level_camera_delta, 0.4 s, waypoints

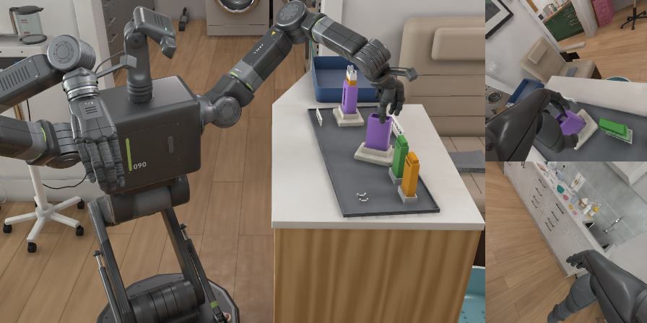R -272 555 900, 0 100 0, 44 0 -90, 96, tips 15 -12 123, 21 106 124, 4 106 125, -13 107 122, -28 104 102. L 387 690 1361, 0 100 0, -66 0 -75, 49, tips 15 -14 124, 23 -78 125, 6 -78 126, -10 -40 64, -22 -40 57. Base. Camera 862, -1 52 85, 100 3 0

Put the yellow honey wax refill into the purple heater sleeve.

R500500500500500500500 L519501399500557500500t500500500i500500500m500500500r500500502l500500501 B500500500
